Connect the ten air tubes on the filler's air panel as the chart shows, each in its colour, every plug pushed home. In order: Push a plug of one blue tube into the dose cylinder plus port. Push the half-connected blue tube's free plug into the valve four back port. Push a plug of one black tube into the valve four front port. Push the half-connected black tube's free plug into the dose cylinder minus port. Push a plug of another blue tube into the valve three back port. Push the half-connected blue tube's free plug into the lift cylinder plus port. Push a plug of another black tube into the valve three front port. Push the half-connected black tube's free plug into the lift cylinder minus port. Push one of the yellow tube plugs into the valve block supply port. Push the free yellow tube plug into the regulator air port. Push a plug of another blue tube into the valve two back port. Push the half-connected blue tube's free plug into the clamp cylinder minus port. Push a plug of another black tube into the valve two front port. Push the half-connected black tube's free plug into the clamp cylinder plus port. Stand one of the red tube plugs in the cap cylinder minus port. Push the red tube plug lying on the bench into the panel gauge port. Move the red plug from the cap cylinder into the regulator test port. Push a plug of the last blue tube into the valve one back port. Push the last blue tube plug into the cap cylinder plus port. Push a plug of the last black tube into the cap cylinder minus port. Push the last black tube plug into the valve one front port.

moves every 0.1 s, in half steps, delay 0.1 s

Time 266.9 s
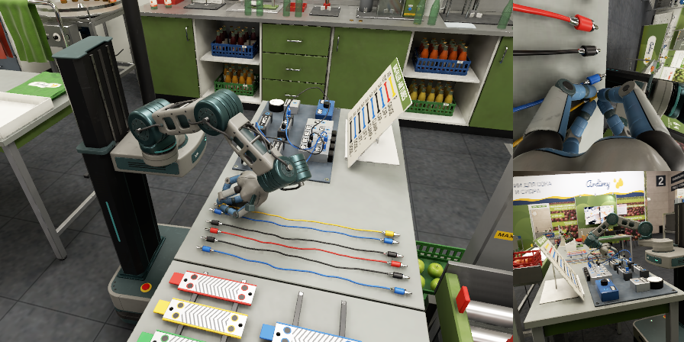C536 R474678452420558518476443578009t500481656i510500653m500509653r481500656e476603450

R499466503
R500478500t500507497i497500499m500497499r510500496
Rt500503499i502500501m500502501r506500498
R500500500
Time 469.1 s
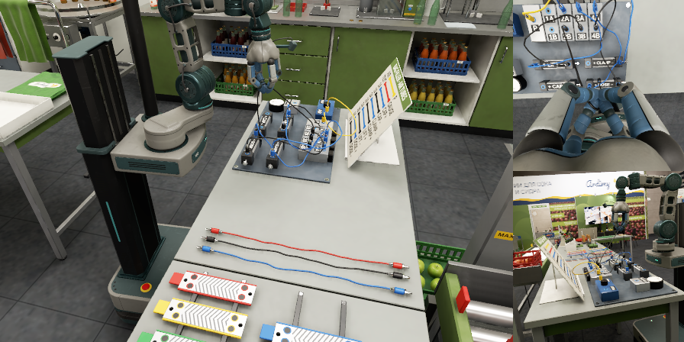C536 R508619527512599494413507450002t500489656i511500655m500510655r490500656e434562560

R497486499493494490500
R497486499493494490500
R497488497493494490500
R497486497493494490500
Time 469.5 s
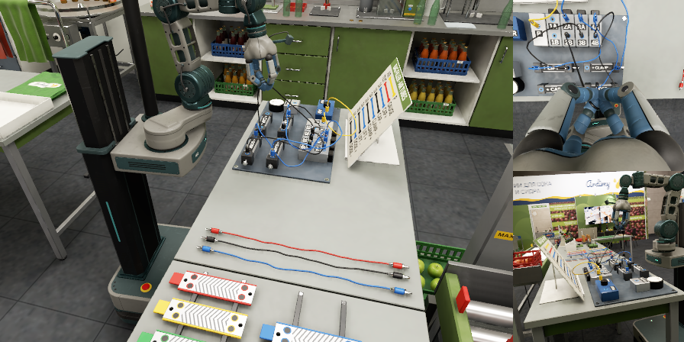C536 R508616526519598490416511447002t500489656i511500655m500510655r490500656e429563562

R495486498493496490500
R500502500502502504500
hold
hold
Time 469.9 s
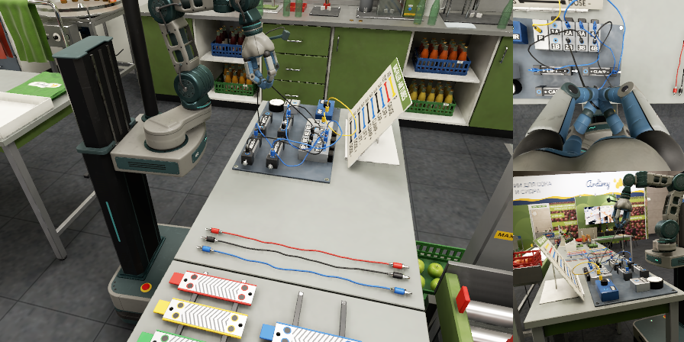C536 R508616526521597488417511446002t500489656i511500655m500510655r490500656e429562562

R496498500502500499500
hold
hold
hold
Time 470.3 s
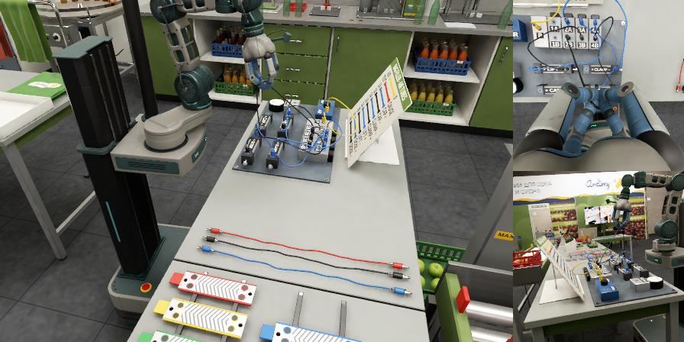C536 R508616526521597489417512446002t500489656i511500655m500510655r490500656e429563562

hold
R506498519502500495500
R515500539503500488500
R521502556505502487500
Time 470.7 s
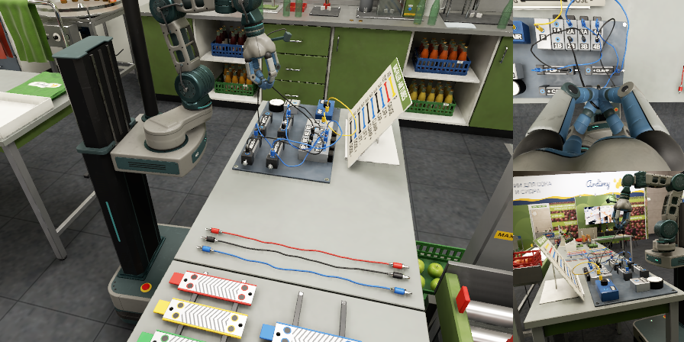C536 R509616530525596490417516446002t500489656i511500655m500510655r490500656e426563563

R526504563507502492500
R531506563506504499500
R530508561506504504500
R530514561505506506500
